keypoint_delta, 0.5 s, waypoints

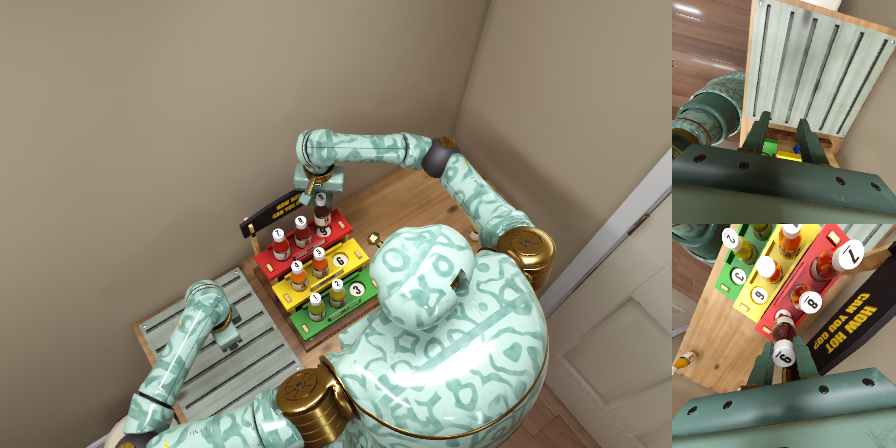R -47 1105 694, 0 100 -1, -99 0 10, 27. L -259 1184 376, 1 100 0, -56 1 83, 39. Base. Camera 2168, -1 87 49, 100 1 0

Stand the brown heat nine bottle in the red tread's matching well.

R502539495489499501510499500 L500499499499500501500502502 B500500500
